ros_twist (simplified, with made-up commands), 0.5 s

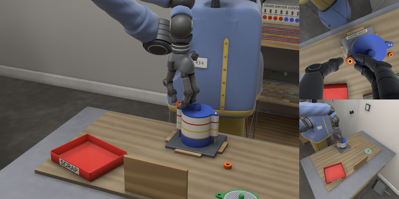R 543 -87 173, 1 0 -100, 63 78 0, 31, tips 0 -27 177, 15 26 178, -15 26 178. Base. Camera 2094 103 874, -90 -17 -41, -18 98 -1

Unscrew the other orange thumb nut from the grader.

twist: {linear: {x: -0.002, y: 0.003, z: -0.005}, angular: {x: 0.00, y: -0.01, z: -1.07}}
gripper: {position: 0.031}
thumb: {thumb_x: 0.000, thumb_y: 0.000, thumb_z: 0.000}
index: {index_x: 0.000, index_y: 0.000, index_z: 0.000}
middle: {middle_x: 0.000, middle_y: 0.000, middle_z: 0.000}
cmd_vel: {linear: {x: 0.000, y: 0.000}, angular: {z: 0.000}}
